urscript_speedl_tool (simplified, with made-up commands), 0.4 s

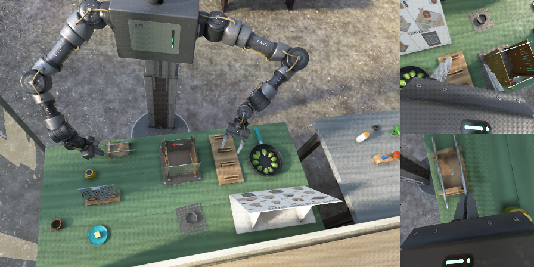R -376 1409 613, 49 87 9, 18 0 -98, 5. L 289 1203 581, -19 82 -54, -94 0 33, 70. Base. Camera 1460, 10 87 47, 99 -11 0

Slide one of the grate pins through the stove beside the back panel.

right: speedl(in_tool([0.151, 0.156, 0.053, 0.00, 0.00, 0.00]), a=5)
right: rq_move(255)
left: speedl(in_tool([0.000, 0.000, 0.000, 0.00, 0.00, 0.00]), a=5)
left: rq_move(92)
set_base([0.000, 0.000, 0.000])
